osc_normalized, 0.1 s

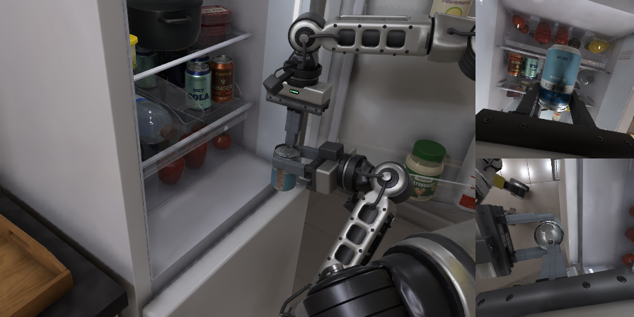R 481 58 86, -4 4 -100, 79 61 0, 0. L 460 76 59, 85 49 -18, -50 87 -1, 49. Camera -142 452 521, 76 -34 -56, -38 -92 5

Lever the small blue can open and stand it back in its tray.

[-0.007, 0.009, 0.001, 0.008, 0.001, 0.000, 0.99, 0.000, 0.000, 0.000, 0.000, 0.000, 0.000, 0.17]
